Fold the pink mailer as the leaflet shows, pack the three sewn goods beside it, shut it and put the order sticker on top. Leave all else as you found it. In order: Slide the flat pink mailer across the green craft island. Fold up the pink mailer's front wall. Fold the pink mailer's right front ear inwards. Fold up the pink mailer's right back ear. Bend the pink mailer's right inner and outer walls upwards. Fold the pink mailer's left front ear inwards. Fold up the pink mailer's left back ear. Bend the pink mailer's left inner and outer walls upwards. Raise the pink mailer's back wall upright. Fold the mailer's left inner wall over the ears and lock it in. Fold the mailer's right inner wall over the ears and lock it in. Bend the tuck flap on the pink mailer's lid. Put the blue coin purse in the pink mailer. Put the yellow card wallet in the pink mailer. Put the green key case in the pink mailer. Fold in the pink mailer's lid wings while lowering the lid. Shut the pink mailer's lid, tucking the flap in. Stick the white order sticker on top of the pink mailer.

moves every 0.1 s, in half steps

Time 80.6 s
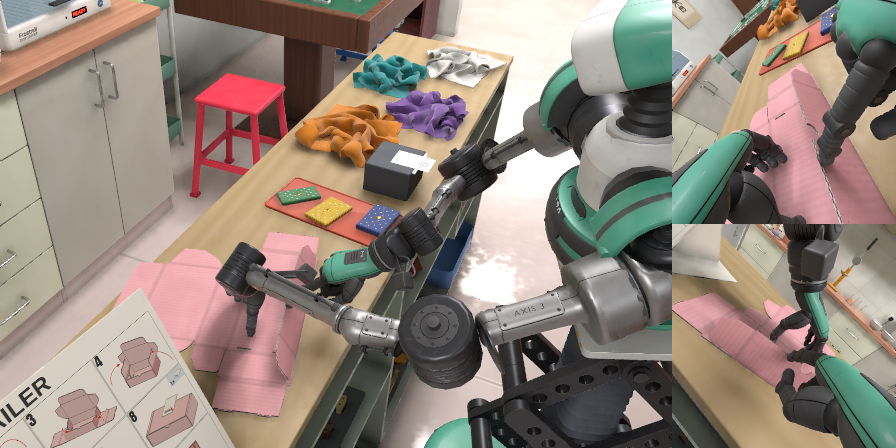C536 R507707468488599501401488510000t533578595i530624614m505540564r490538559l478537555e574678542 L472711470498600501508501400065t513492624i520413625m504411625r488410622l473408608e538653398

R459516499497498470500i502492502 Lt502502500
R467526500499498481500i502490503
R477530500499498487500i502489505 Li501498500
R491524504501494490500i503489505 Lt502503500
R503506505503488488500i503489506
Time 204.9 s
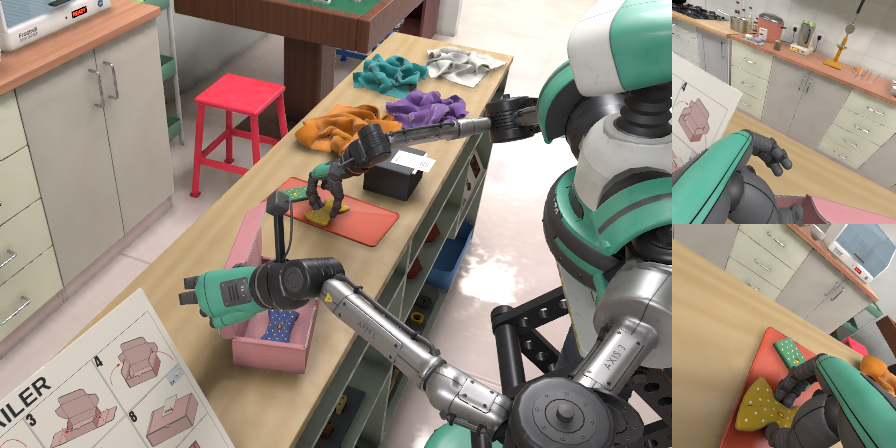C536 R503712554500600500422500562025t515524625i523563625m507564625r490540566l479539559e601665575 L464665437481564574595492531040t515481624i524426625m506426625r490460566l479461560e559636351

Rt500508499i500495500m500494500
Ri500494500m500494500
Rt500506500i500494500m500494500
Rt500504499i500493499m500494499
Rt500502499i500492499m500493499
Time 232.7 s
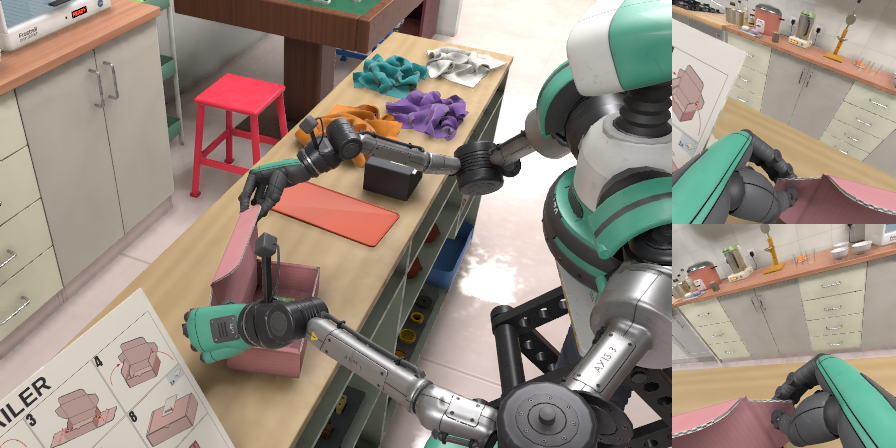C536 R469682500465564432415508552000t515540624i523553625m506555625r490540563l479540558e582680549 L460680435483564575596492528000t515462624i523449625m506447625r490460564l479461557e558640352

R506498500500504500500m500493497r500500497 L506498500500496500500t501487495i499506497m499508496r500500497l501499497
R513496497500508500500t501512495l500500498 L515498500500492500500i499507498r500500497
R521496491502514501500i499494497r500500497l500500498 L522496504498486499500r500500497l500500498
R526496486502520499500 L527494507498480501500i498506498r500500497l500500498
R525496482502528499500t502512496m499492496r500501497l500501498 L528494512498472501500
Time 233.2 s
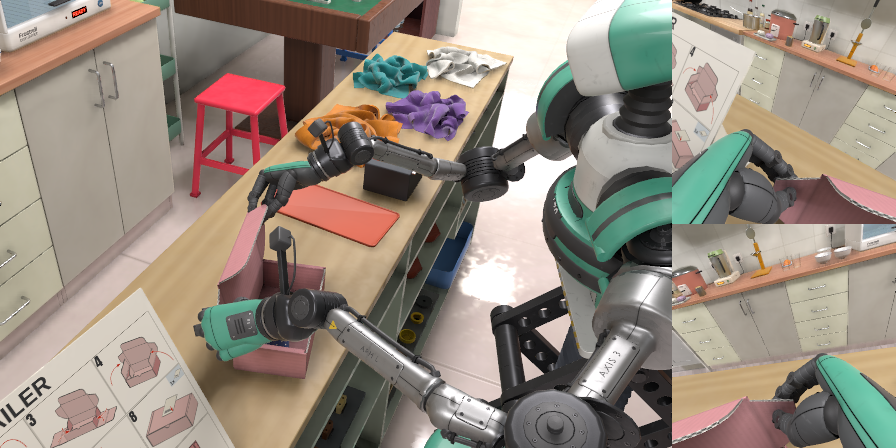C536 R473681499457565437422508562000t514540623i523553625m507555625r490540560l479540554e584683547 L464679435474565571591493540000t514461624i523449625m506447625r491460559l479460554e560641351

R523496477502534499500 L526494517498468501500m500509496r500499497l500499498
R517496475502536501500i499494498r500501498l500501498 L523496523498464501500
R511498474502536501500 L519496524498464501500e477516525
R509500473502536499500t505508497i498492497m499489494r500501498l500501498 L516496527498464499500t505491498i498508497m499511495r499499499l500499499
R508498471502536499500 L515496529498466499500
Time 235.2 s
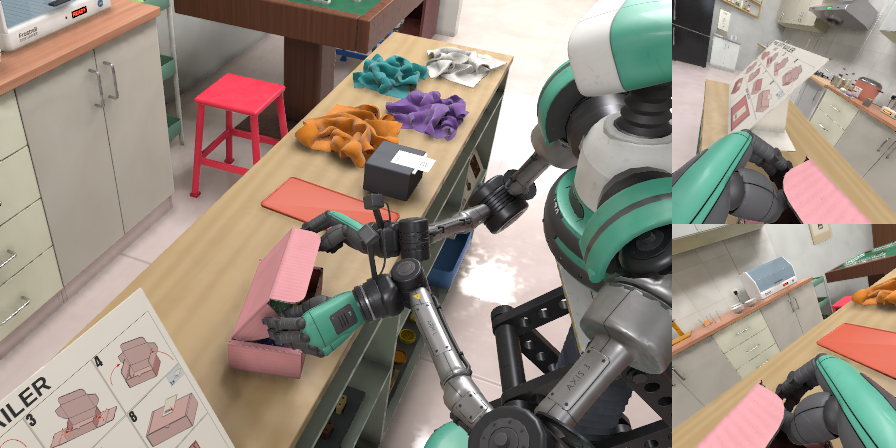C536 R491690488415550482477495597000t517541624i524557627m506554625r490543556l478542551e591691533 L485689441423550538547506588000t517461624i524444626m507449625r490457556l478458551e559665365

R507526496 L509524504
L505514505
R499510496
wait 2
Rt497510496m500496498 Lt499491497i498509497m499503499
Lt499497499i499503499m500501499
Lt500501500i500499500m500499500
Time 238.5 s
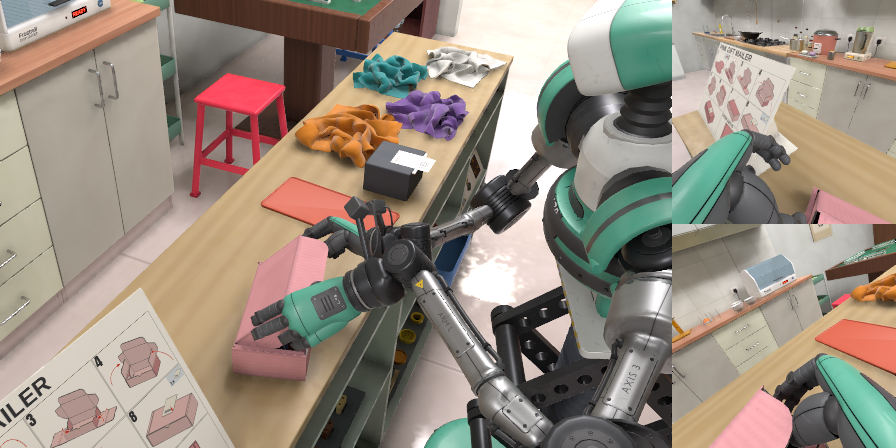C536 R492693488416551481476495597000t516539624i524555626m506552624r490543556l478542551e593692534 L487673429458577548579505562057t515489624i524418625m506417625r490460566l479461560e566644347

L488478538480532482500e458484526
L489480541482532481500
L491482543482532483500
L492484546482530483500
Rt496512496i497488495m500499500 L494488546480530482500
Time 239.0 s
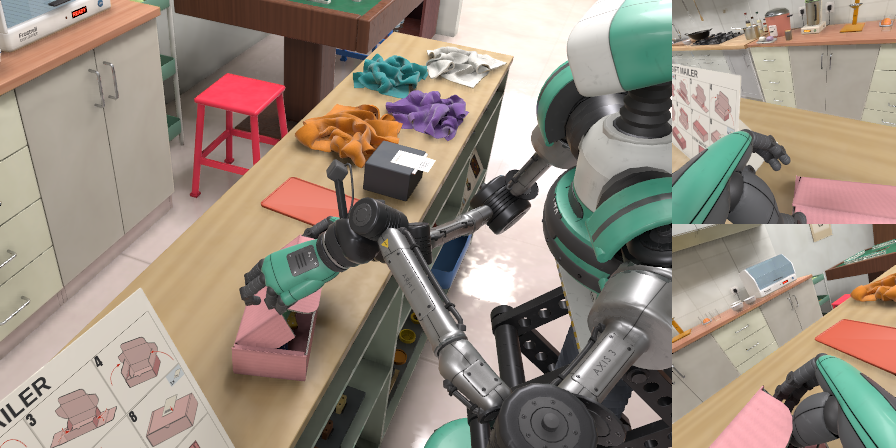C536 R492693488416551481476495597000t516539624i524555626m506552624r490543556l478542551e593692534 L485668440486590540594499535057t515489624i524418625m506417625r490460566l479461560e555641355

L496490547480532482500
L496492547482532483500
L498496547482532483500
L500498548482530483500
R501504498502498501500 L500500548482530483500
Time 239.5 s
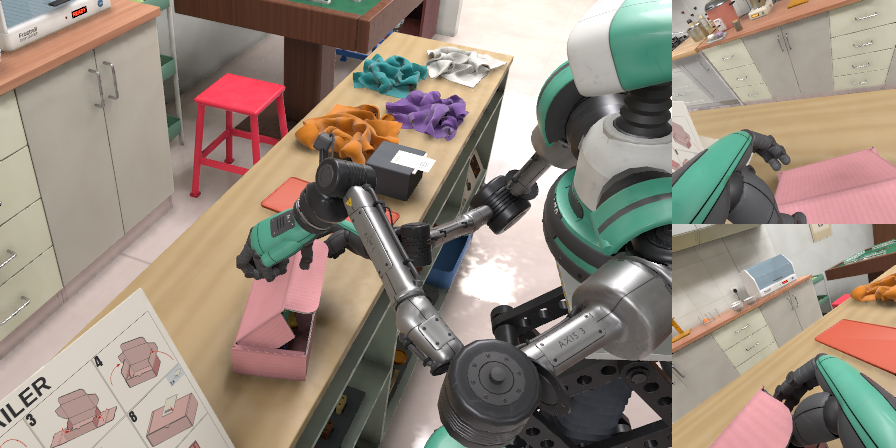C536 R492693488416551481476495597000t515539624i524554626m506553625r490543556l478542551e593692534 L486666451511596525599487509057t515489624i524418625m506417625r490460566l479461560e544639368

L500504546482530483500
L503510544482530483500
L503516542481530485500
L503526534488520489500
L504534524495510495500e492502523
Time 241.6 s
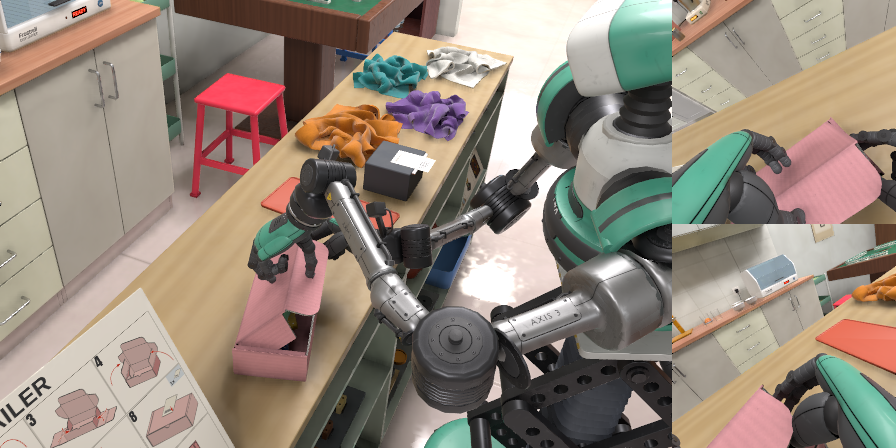C536 R492693488416551481475495597004t515537624i525556626m506554625r490543556l478542551e593692534 L489680463523597505596478486049t515486625i524422625m506422625r490460566l478461560e539641380

Rt500494499i500506499m500506500r500499501l500499501 Lt501500500
Rt500490500i500509500m500509501r500499502l500500503 Lt501499500
Rt500489500m500508501r500500505l500499504
Rt501491500i499504500r500499504l501498505 L500502500
Rt501494500r500499507 Lt501499499
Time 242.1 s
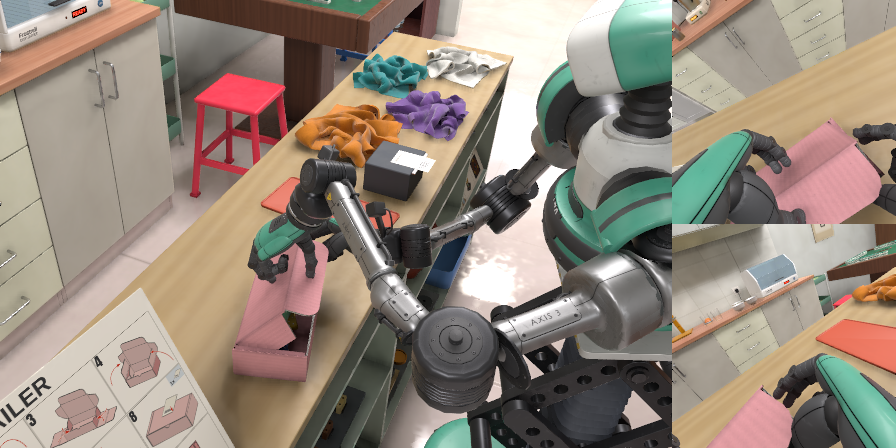C536 R492693488416551481475495597023t514527624i524565626m506564626r490542559l478541554e593692534 L489680463523597505596478486049t515486625i524422625m506422625r490460566l478461560e539641380

Rt501497500 Lt501498499
R502498499t501499500r500499504l500500502
R511498499499498496500t501501500r500500502
R523498500500496494500t501502500
R536498503499492489500t501502500l501500501
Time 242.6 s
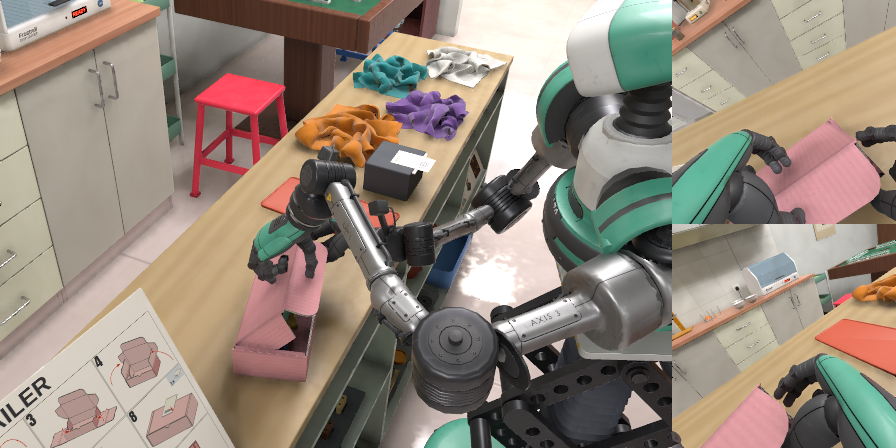C536 R493693487417552480474495596027t515524624i523565625m506565626r490540566l478540558e594692535 L489680463523597505596478486049t515485624i524422625m506422625r490460566l478461560e539641380

R544498507499490487500t500504500
R540494521499492489500 Lt500498501
R530494537500496494500l500499501
R521494547e525488548
R513494551502498501500t500498500i500503500m500504499
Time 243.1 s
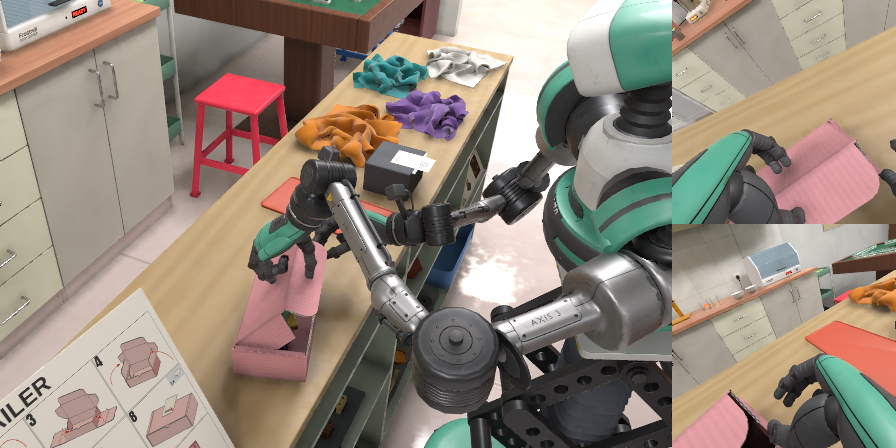C536 R502692493422558475468498595023t515528624i523565625m506565626r490541566l479539560e601691543 L489680463523597505596478486048t515484625i524422625m506422625r490460566l478461560e539641380

R507490545506488500500
R502484538511478499500m500503500
R502480533515472498500
R502480533517472498500
R502480533517472498500
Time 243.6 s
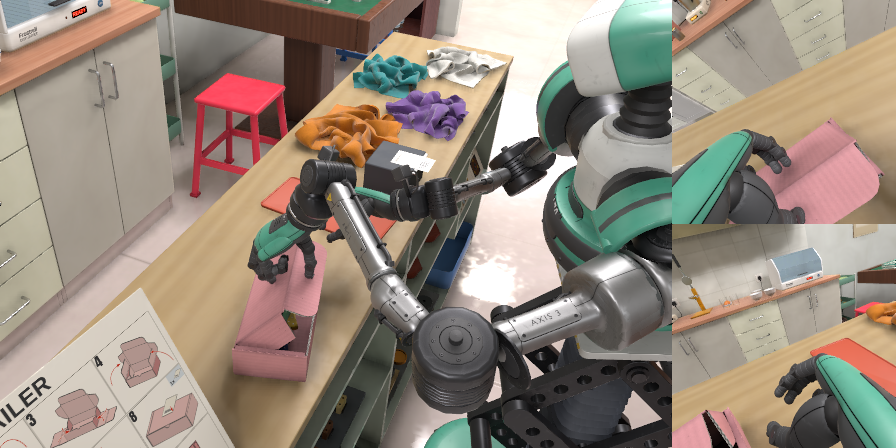C536 R504689504428561468452490587028t515526624i524568625m506569625r490541566l478539560e606683559 L489680463523597505597478486048t515484625i524422625m506422625r490460566l478461560e539641380

R502480532515472498500e513442568 Lt501500499
R502484525511476497500e510446556
R499486518509482498500e508458541
hold
hold
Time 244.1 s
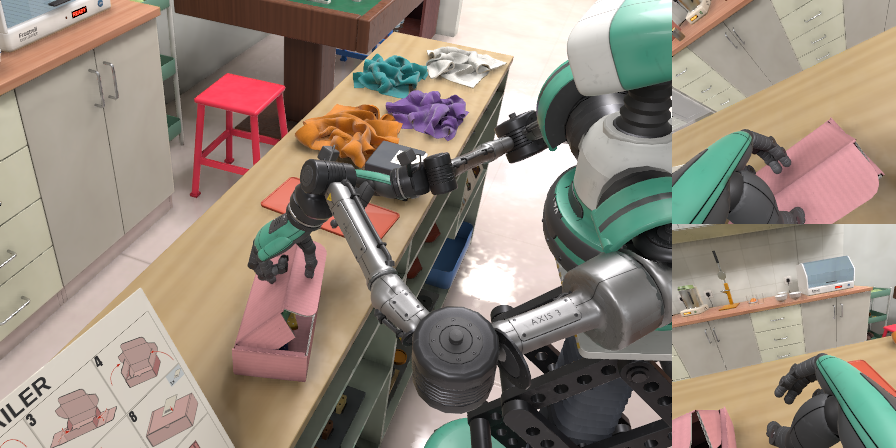C536 R505685509435566462437483576028t515526624i524568625m506569625r490541566l478539560e608672571 L489680463523597505597478486048t515484624i524422625m506422625r490460566l478461560e539641380

R500500500
hold
L500500500499498502500t500500501
L503502495501496511500
L509504490503494519500
L512506487504494526500
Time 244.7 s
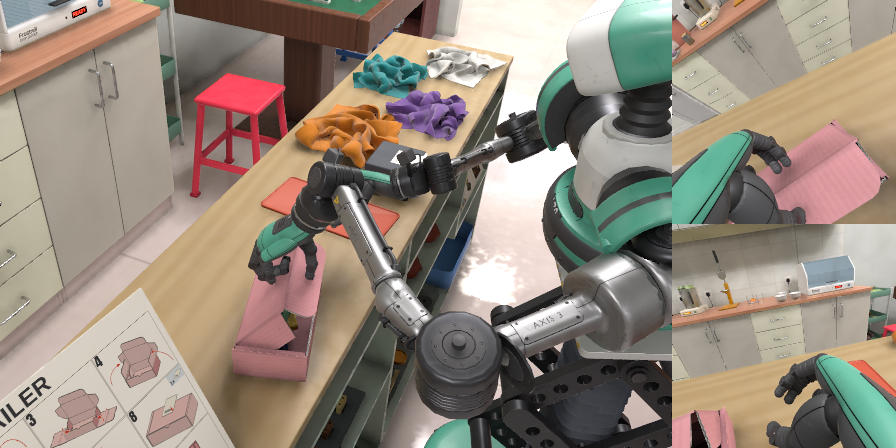C536 R504685509435566461437483576028t515526624i524568625m506569625r490541566l478539560e608672571 L489680462518598506598483488048t516485625i524422625m506422625r490460566l478461560e540641378

L511506488504494526500t500499500
L508510492503496528500t500494499i500502500m500503499l500500499
L505510497503498530500t500492499i500504500m500504499r500500498l501500498
L504514499503500534500
L506516500502500538500t500494500i500504500m500503500r500499498l500500498
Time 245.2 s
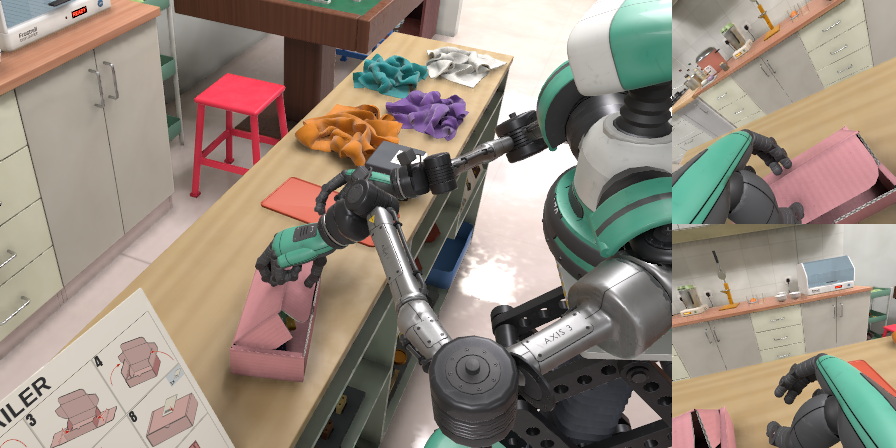C536 R505685509435566461437483576028t515526624i524568625m506569625r490541566l478539560e608672571 L490682461491599510599510491040t516479624i524425625m506425625r490460564l479461558e544645371

L509518498502500538500m500504500e518518480
L511520499503500536500t500496500i500503500m500504500e517518484
L511522499503500534500t500496499i500504499m500505499r500500499e516522486
L511524499504500532500t499495499e517526490
R500500500 L511524499502502532500e517526492
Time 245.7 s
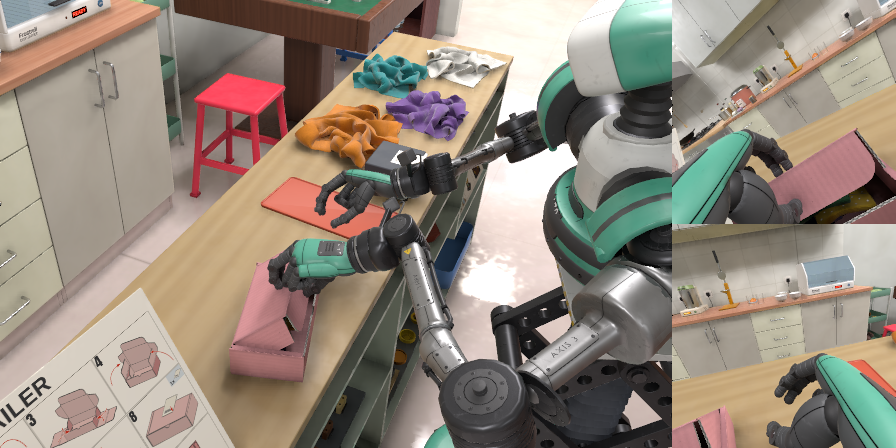C536 R505685509436566461437483576028t515526624i524568625m506569625r490541566l478539560e608672571 L491686460461591512591540492033t516476624i524428625m506428624r490459563l478461557e548650368

L511524499502500532500m500503500e516526496
L513528499504500532500t500496500l501499499
L515532500504500532500r500500499
L515534500503502528500i499503500m500504499
L515534500502500523500t500496499r500499498l500500499
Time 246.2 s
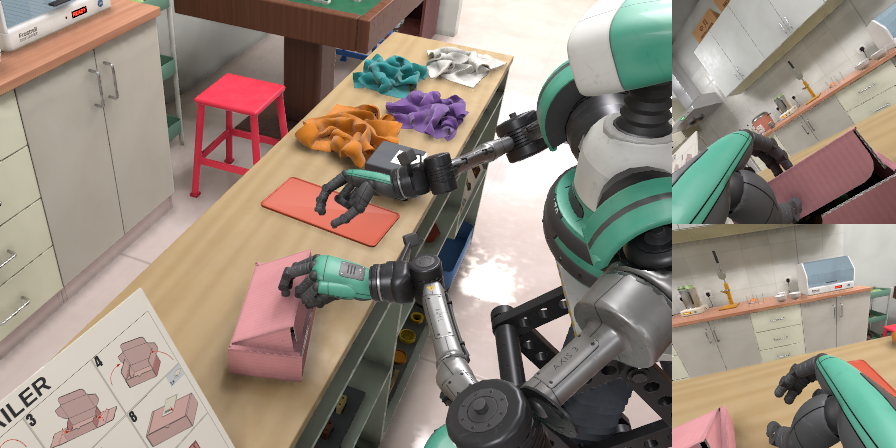C536 R505685509435566462437483576028t515526624i524568625m506569625r490541566l478539560e608672571 L493691460438577515577563493031t516475624i524429625m506428625r490459562l479460556e552657367

L510522501500500515500l500500498
L504512501t500497500r500499498
Lt500498500i500502500m500503500
Lt500499500i500501500m500502500
Lt501500500r500500501l500500501
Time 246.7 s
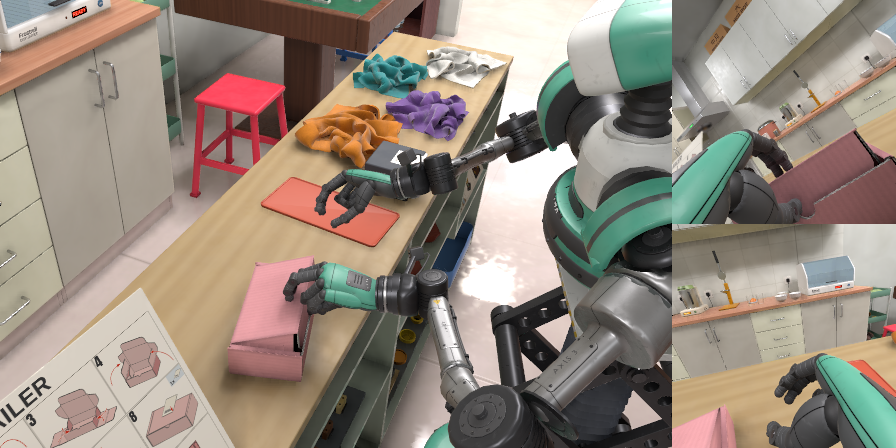C536 R505685509435566462437483576028t515526624i524568625m506569625r490541566l478539560e608672571 L494694460433573515573568493032t515476624i523429625m507428625r490458560l479460554e553659367

L501502498500500492500t500499500m500501500
L501502498498500485500t500499500i500500499m500500499r500501500l500500499
L501502498497502481500t500501500i500499500m500499500r500500499l500500499
L501502498497502479500t499500500i500501500m500501500
L501500496499500479500t500501500i499500500m500501500e491482496
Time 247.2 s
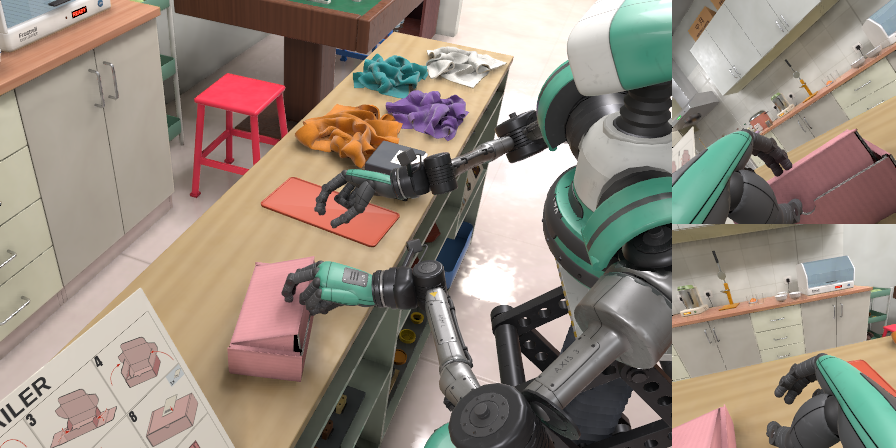C536 R505685509435566462437483576028t515526624i524568625m506569625r490541566l478539560e608672571 L495694460442580514580559492035t516476624i523427625m507426625r490458560l478460554e553657366

L501502496497500479500t500502500i500499500m500500499
L501502496498500477500t500509500i500492500m500494499r500500502l500500502
L499502496498500477500t500512500i500488500m499489500l501501504
L501504498498500477500i500488500m499489500r499500503
L502506499498500477500i500496500m499495500
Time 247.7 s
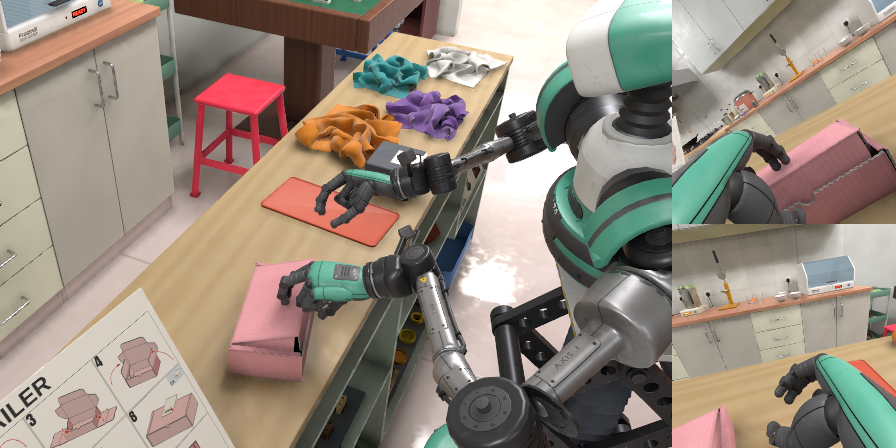C536 R505685509435566462437483576028t515526624i524568625m506569625r490541566l478539560e608672571 L496695459459590513590542491057t515487624i523416625m506416625r490458562l479461557e551654366

L506512500499500481500i501502500m500501500r500500502l500500502
L506520500499500489500r500500502
L504526499i500504500m500505501
L504526499m500506501r500501501l500500501
L504522499i500501500r500501501
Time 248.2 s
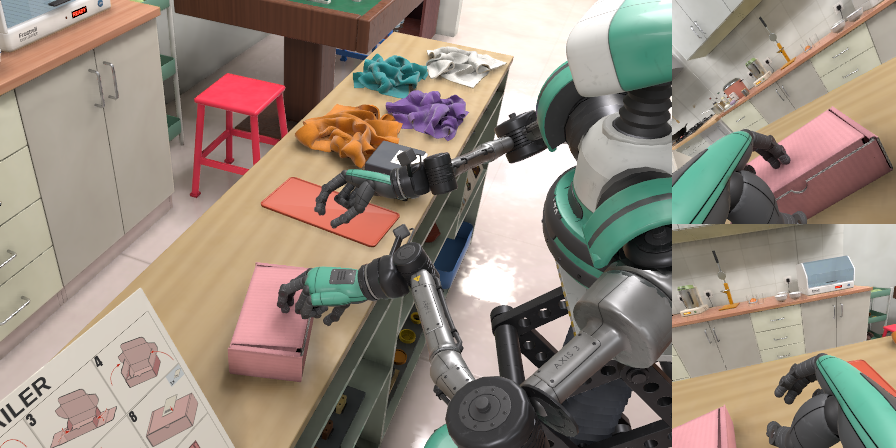C536 R505685509435566462437483576028t515526624i524568625m506569625r490541566l478539560e608672571 L497699459466593512593535491058t515489624i524418625m506414626r490459565l479461559e551654366

L504518501m500506500
L502514501m500507499r500501501
L502506501m500507499
L502492501e496488499
L500472500499502498500m500507499
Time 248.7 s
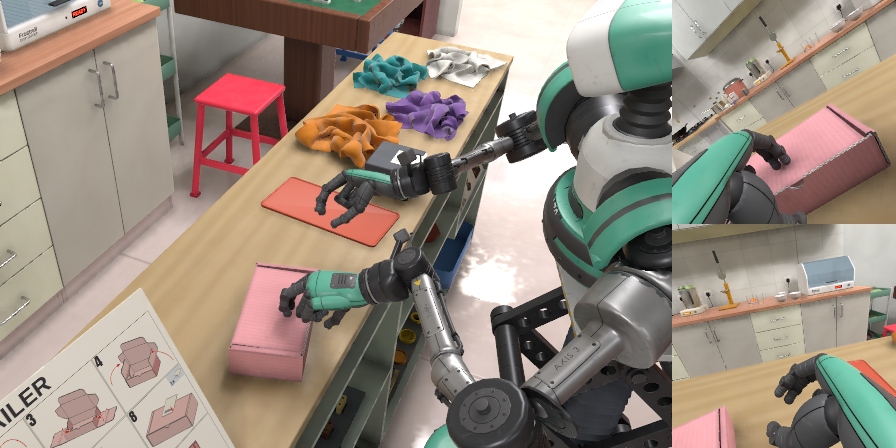C536 R505685509435566462437483576028t515526624i524568625m506569625r490541566l478539560e608672571 L498700459467593512593535491056t515489624i524418625m506418625r490460566l478461560e551654366

L495456497498510499500m500503500
L496456493498522499500m500498500
L493460486498532501500m500496500
L493464480498536501500m500497500
L492468475498536501500
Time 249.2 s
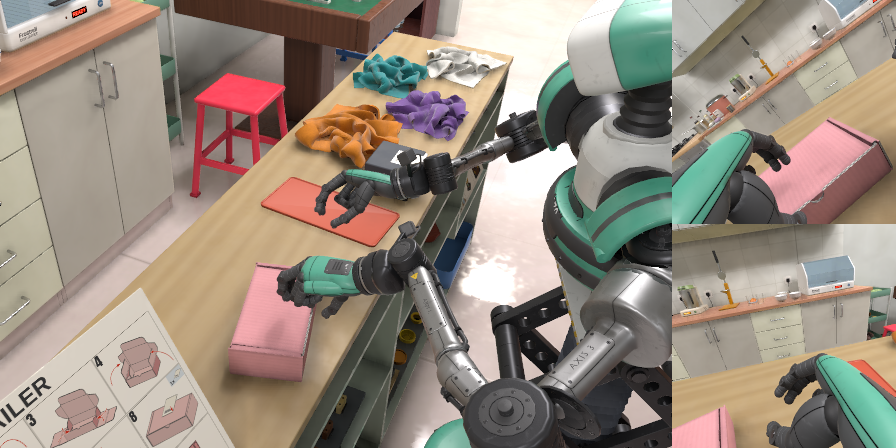C536 R505685509435566461437483576028t515526624i524568625m506569625r490541566l478539560e608672571 L496690457469594516589535471056t515489624i524418625m506418625r490460566l478461560e554646358

L491472471496534501500
L490476468496534501500
L490480466498534501500
L489482464498534501500
L489482464498534501500
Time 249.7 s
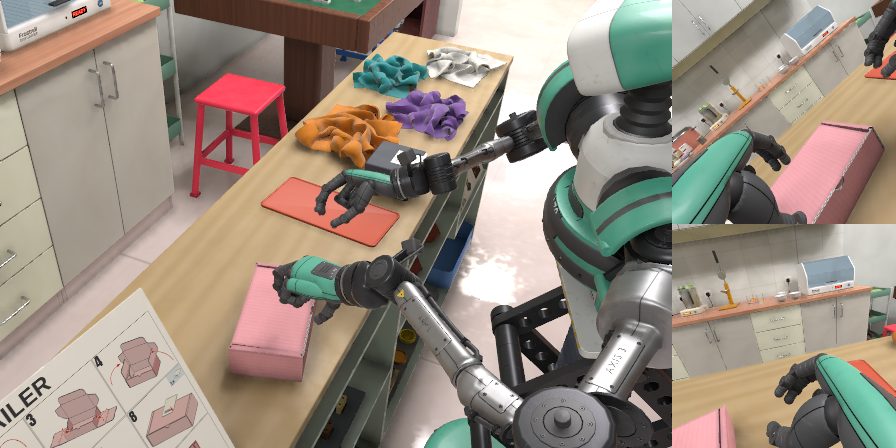C536 R505685509435566461437483576028t515526624i524568625m506569625r490541566l478539560e608672571 L494685449474594522576534445056t515489624i524418625m507418625r490460566l478461560e562637348

L491484471498530501500
L492488477498522501500
L495492486
L499496496500504500500
hold
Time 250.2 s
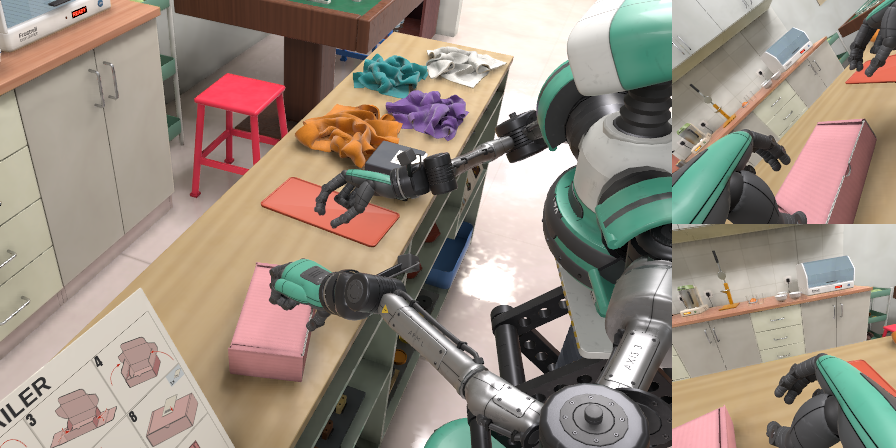C536 R505685509435566462437483576028t515526624i524568625m506569625r490541566l478539560e608672571 L493682444476594525566534433056t515489624i524418625m507418625r490460566l478461560e565632345

L500500500
hold
hold
B494503496
B483509487
B470516476
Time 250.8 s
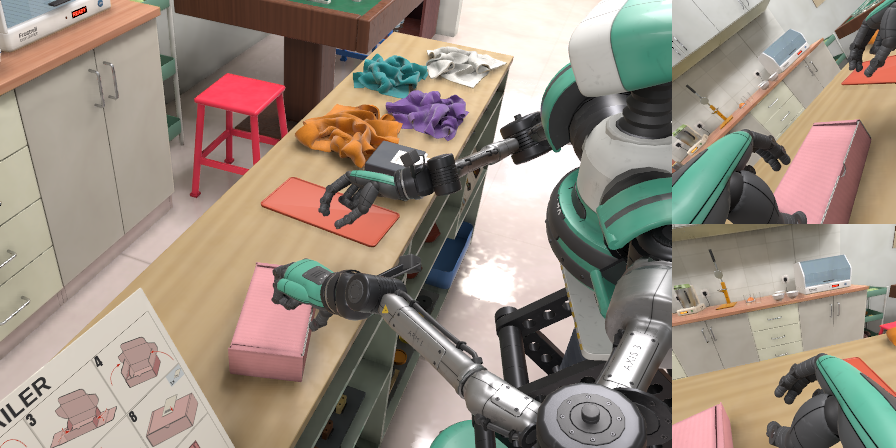C536 R507686510435566462438484577028t515526624i524568625m506569625r490541566l478539560e612672570 L494683445477594525565534432056t515489624i524418625m506418625r490460566l478461560e566632344

B461521468
B456523465
B458522467
B466517473
B479511483
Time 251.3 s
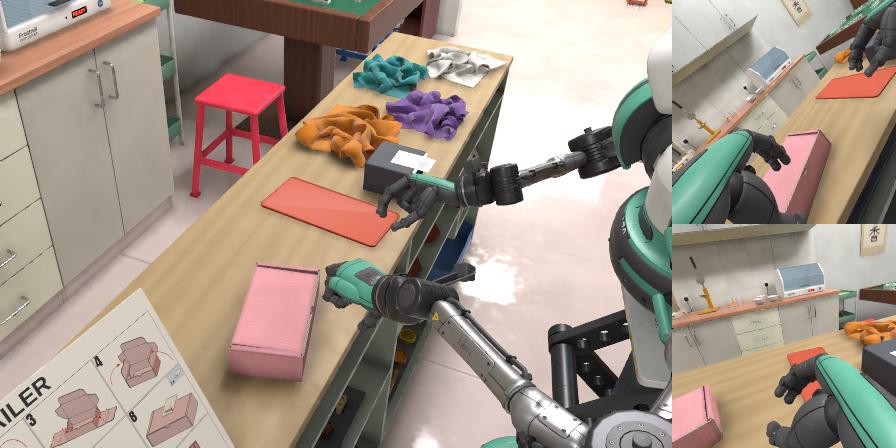C536 R535685508431566471448483584028t515526624i524568625m506569625r490541566l478539560e643672557 L514681445479594528556535425056t515489624i524418625m507418625r490460566l478461560e572632338

hold
hold
hold
hold
hold
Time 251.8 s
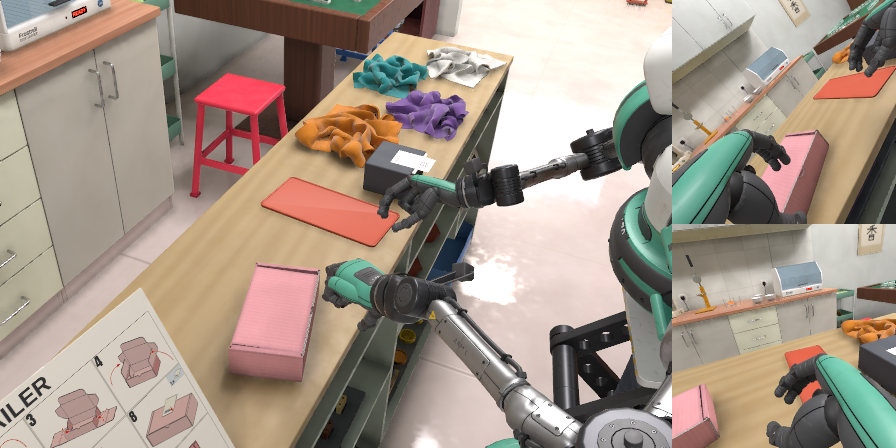C536 R534686509431566471448483584028t515526624i524568625m506569625r490541566l478539560e646672556 L514682446480594528556534424056t515489624i524418625m507418625r490460566l478461560e572632338

hold
hold
hold
hold
hold
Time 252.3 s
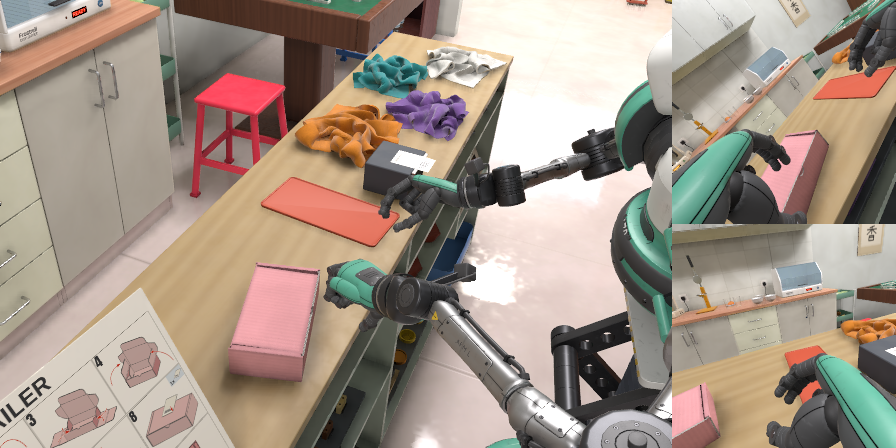C536 R535685509431566471448483584028t515526624i524568625m506569625r490541566l478539560e646672556 L514682446480594528556534424056t515489624i524418625m507418625r490460566l478461560e572632338

R497498518508500500500 L484498490500498500500
R496498540516498500500 L464496480500496500500
R501498566527496501500 L438496469500494500500
R513500584532496502500 L424496459500492500500
R525500595537496501500e546406553 L419494446499490502500
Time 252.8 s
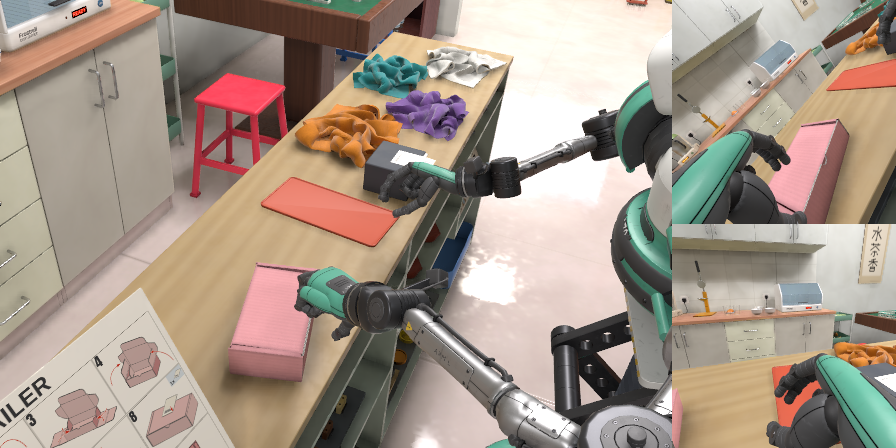C536 R535685521431570481447469579028t515526624i524568625m506569625r490541566l478539560e651664562 L503681440479594527559534427056t515489624i524418625m507418625r490460566l478461560e572631338

R534500598539496502500e544386551 L428492436499490502500
R541498598539496502500 L448496422500490500500
R548500591537496501500 L467498413500492500500
R556500585535496501500 L484500421500492500500
R564500581537496501500 L491498442499494502500
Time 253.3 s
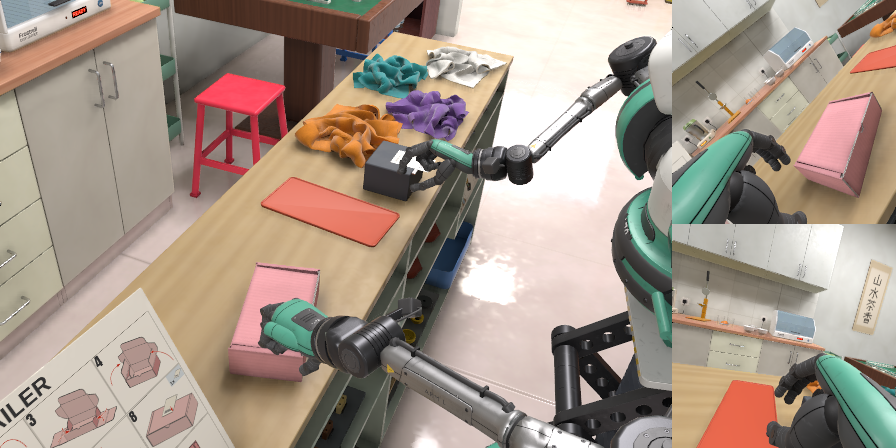C536 R548686548430571503444443560028t515526624i524568625m506569625r490541566l478539560e659630572 L491680420477594525565534432056t515489624i524418625m506418625r490460566l478461560e577629334

R569500574537496501500 L496500468
R573502569537496501500
R571502568539496502500
R566506571539496502500
R557514575537496501500
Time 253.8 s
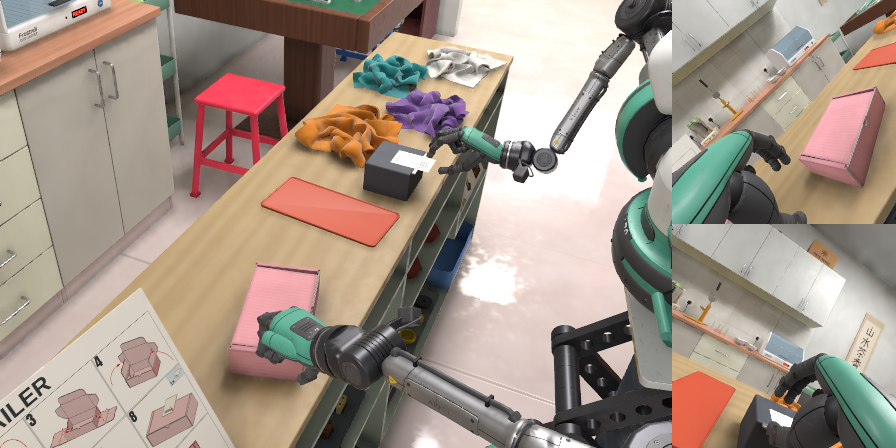C536 R566686567428566523443426536028t515526624i524568625m506569625r490541566l478539560e655604570 L490680417476594525565535432056t515489624i524418625m507418625r490460566l478461560e578629333

R545522574535498501500
R527528553522500502500
R511532528510500501500
R499540512
R495542505
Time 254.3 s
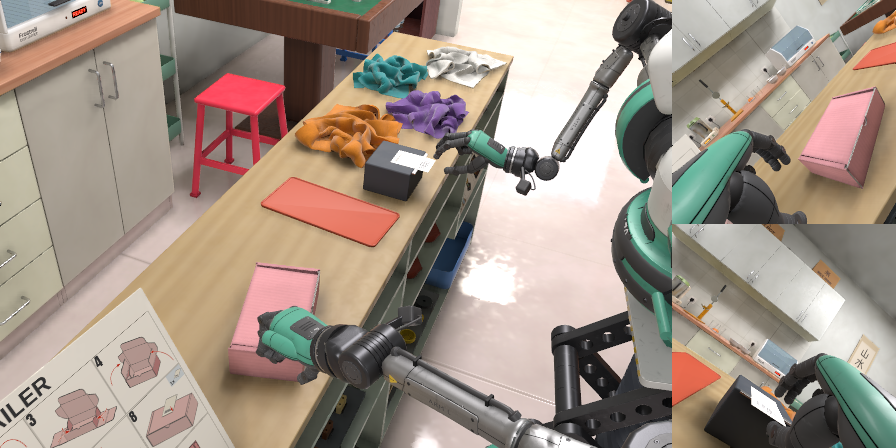C536 R570694577428562531443421524028t515526624i524568625m506569625r490541566l478539560e656610571 L490680417476594525565535432056t515489624i524418625m507418625r490460566l478461560e578629333

R498530501
hold
R500500500
hold
R498498501
R493498504
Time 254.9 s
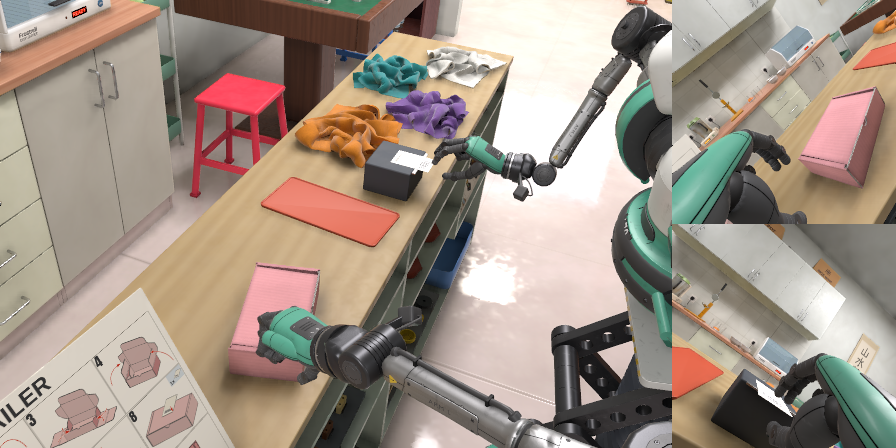C536 R570697577428562531443421524028t515526624i524568625m506569625r490541566l478539560e657614572 L490680417476594525565535432056t515489624i524418625m507418625r490460566l478461560e578629333

R486498507
R479500511
R474500512
R474498512
R481498509
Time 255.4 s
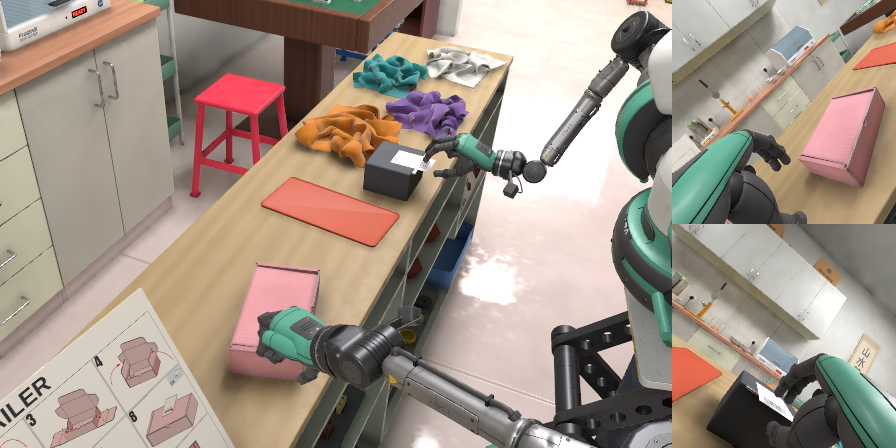C536 R564697580428562531443421524028t515526624i524568625m506569625r490541566l478539560e657617572 L490680417476594525565535432056t515489624i524418625m506418625r490460566l478461560e578629333

hold
R498498501
hold
Rt500504500i500496500m500495500
hold
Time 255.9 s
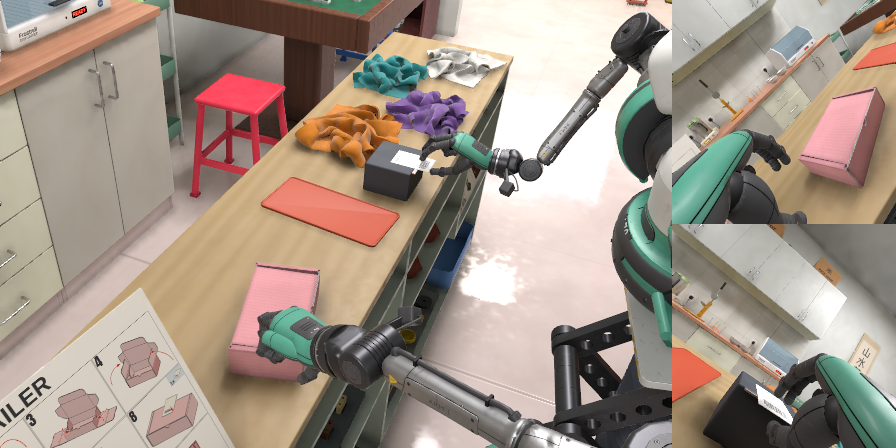C536 R563697581428562531443421524024t515527624i524566625m506566625r490541566l478539560e658618572 L490680417476594525565535432056t515489624i524418625m506418625r490460566l478461560e578629333

Rt500504500i500496500m500495500
Rt500503500i500495500m500495500
Rt500503500m500495500
Rt500503500i500495500m500495500
Rt499503500i500495500m500495500
